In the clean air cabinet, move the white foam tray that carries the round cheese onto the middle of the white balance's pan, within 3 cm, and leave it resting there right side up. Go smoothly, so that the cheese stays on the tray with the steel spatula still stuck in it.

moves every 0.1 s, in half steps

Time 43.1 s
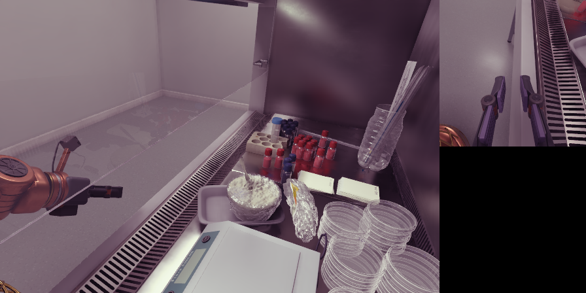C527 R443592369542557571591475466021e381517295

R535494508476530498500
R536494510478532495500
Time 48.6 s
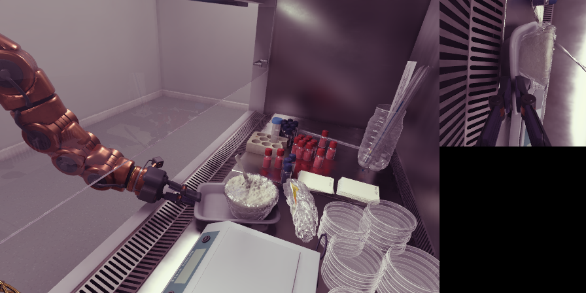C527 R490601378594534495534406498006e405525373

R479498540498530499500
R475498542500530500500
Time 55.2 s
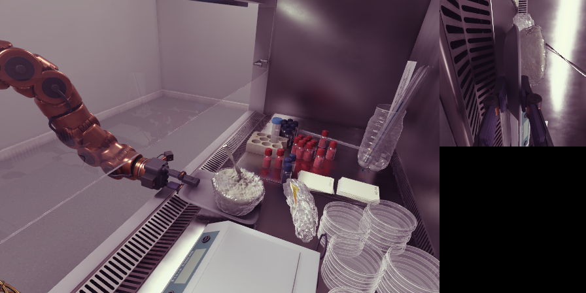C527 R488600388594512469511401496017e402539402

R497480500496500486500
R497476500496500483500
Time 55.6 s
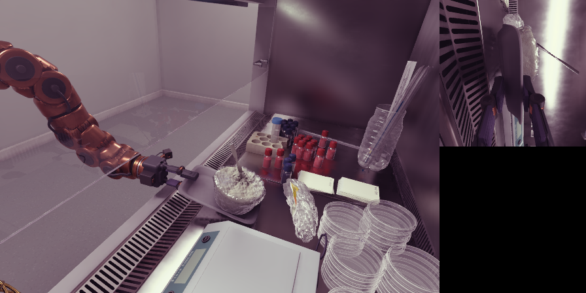C527 R487596389595504469504400499024e401540403

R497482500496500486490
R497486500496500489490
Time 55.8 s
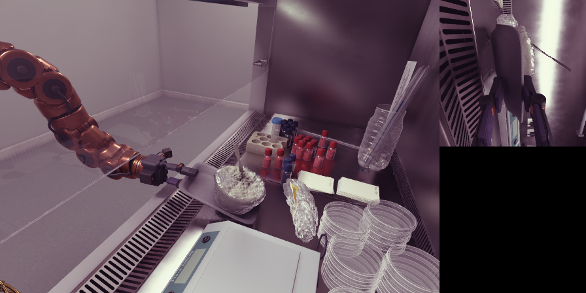C527 R487594389595500469500400500026e400541404

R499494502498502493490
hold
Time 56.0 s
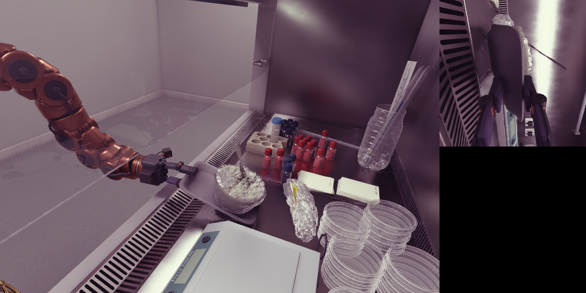C527 R487593389595497469498400501027e401542404

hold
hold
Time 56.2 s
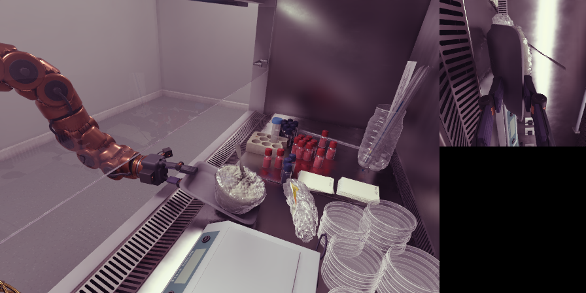C527 R487593389595497469497400501027e401542404

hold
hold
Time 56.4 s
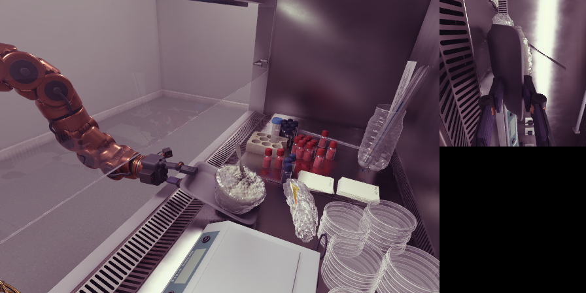C527 R487593389595498469498400501026e401542404

R498502499
R497506500498500499500
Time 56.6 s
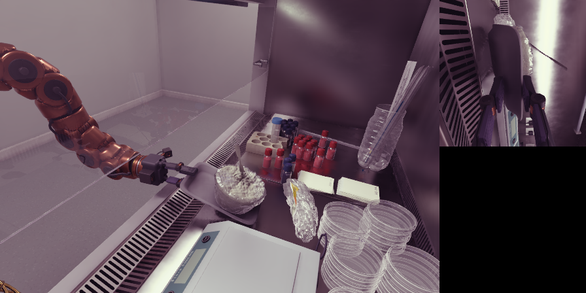C527 R487593389595499469499400500024e400542404

R497512500500500500490
R496516502500500503490
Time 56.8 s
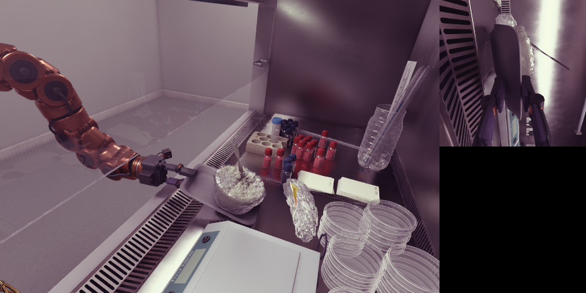C527 R487595389595499469499400500022e401542404

R496522502502500504500
R496522502502500507500
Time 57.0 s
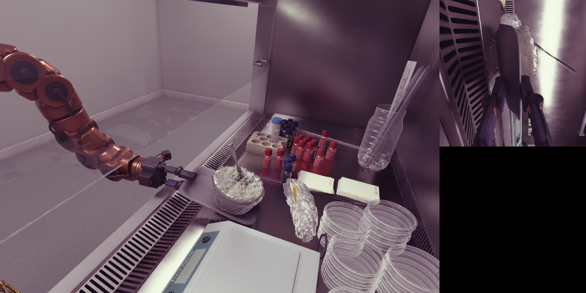C527 R486597389595502469502400499020e401542405

R497520500504500508500
R497514500504500508500
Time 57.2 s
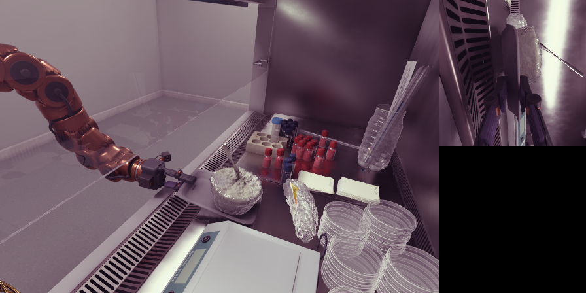C527 R486599389595505469505400499016e401542404

R498512499504500511500
R500508497504500514517
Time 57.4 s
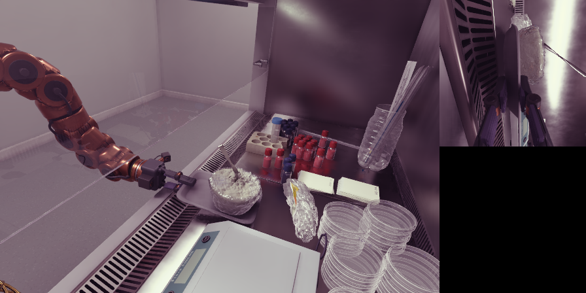C527 R486600389595508469508400497015e401541404

R503504497506500521500
R504500498508500522500
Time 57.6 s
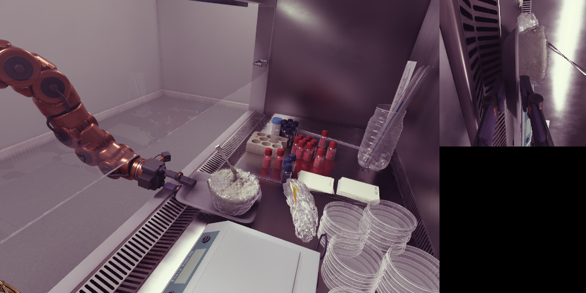C527 R486602389594516469516401495024e401538401

R506500499508500525500
R505502497508500525500
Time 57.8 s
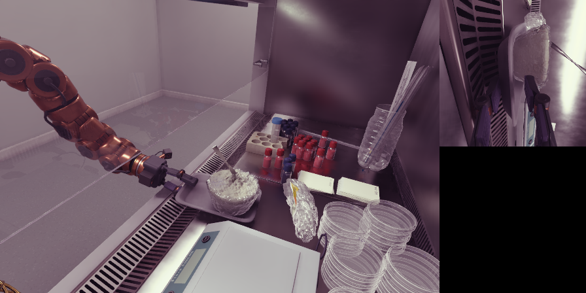C527 R486601389592523470522403493033e401533398

R505502497508500525500
R505504497508500525500
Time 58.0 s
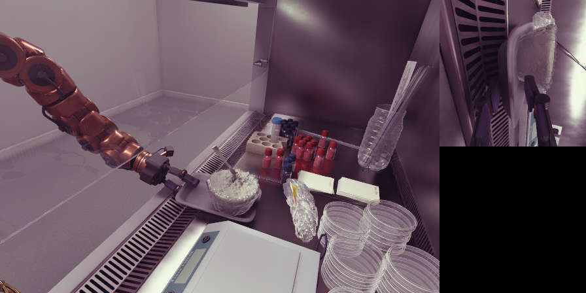C527 R487602389589534470532406489033e402529395

R504506498508498525500
R504506498508498522500
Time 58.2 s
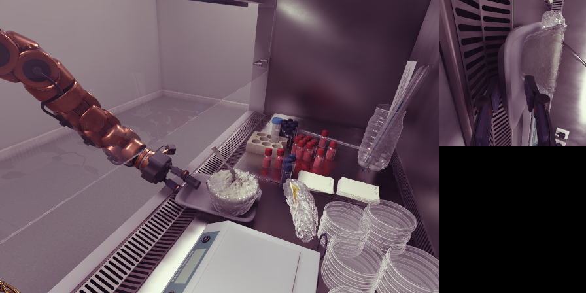C527 R487602389586543472541410487033e404526391

R504506498507500516500
R504504498504500511500
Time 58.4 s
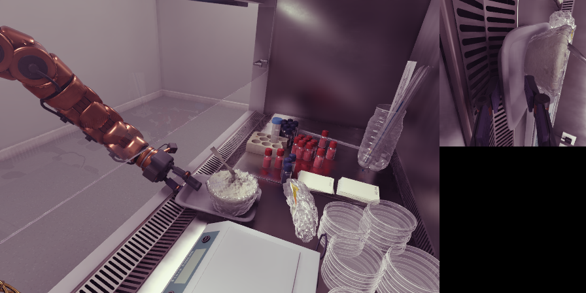C527 R487603389583549473547413484033e405524388

R501502498
hold
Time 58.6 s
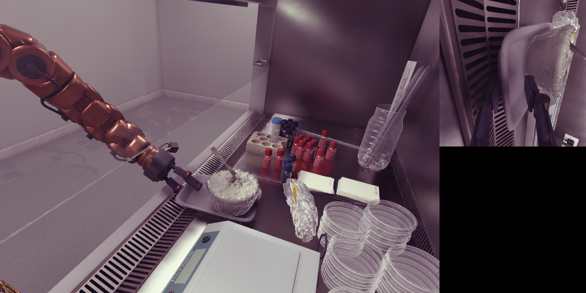C527 R488603389582551473549414484033e406523387

hold
hold
hold
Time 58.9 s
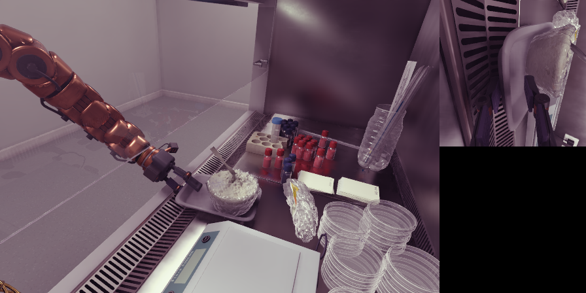C527 R488603389582551473549414484033e406523387

hold
R501504498
hold
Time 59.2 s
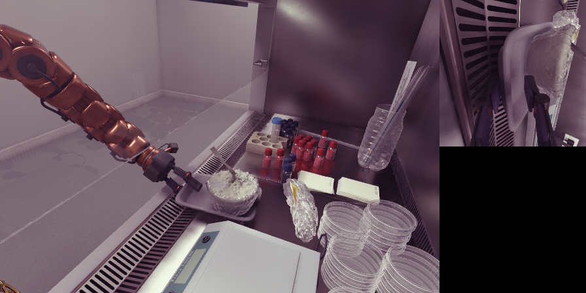C527 R488604388582551473549414484033e406523387

R498502499
hold
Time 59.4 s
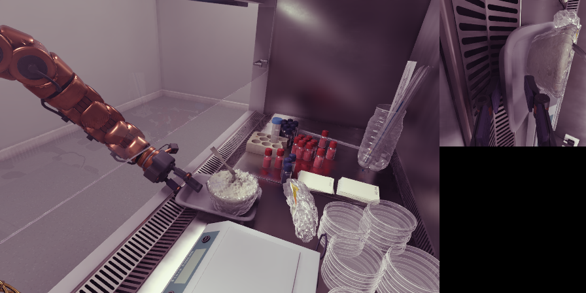C527 R488604388582551473549414484033e406523387

hold
hold
R504502498500500503500
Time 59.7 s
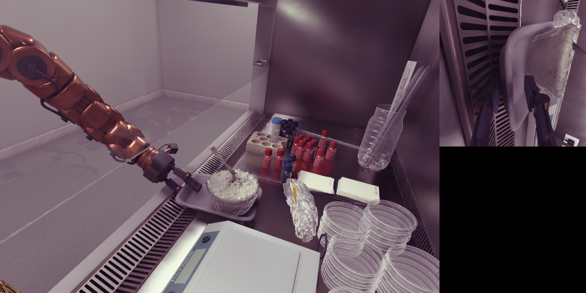C527 R487604388582551473549414484033e406523387

R507504498
R510504498
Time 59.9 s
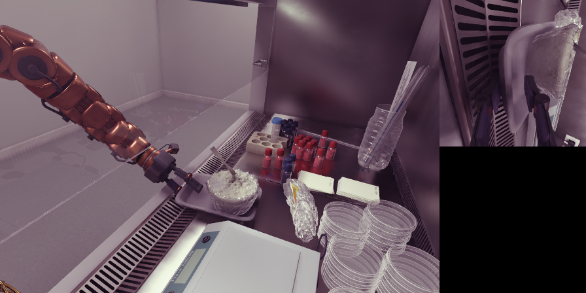C527 R488604388581552473549415484033e407523386

R507504498
R504500498498500496500e494506513
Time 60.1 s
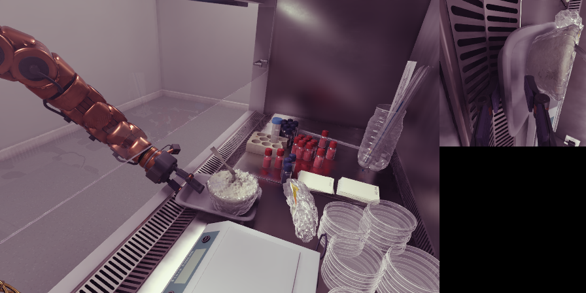C527 R489604388581552473550415484033e407524386

R501498498497500487500
R498494499492500478500
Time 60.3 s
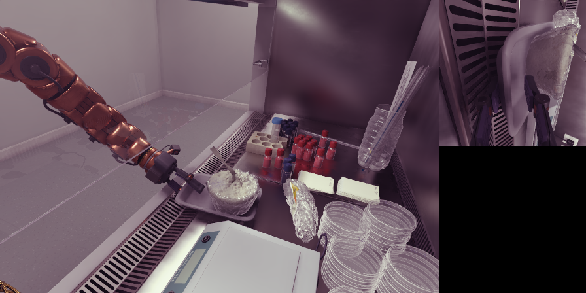C527 R489604388583549473546413485033e406525389

R497490500490500471500
R497486503490500468500
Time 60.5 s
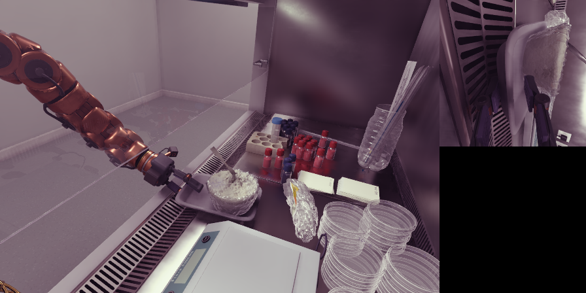C527 R489604388587539471538408488033e404528393

R497486503492500470500
R497486503490500471500
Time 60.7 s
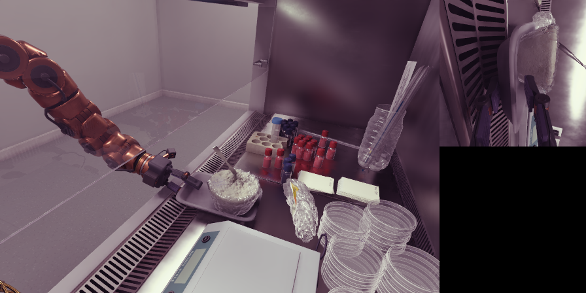C527 R489602388591529471527404491033e402532397

R497490500491500474500
R497490500494500476500
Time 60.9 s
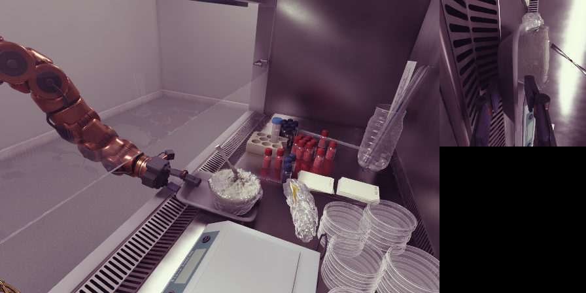C527 R488601388593519470518402494033e402537400

R497492500494502482500
hold
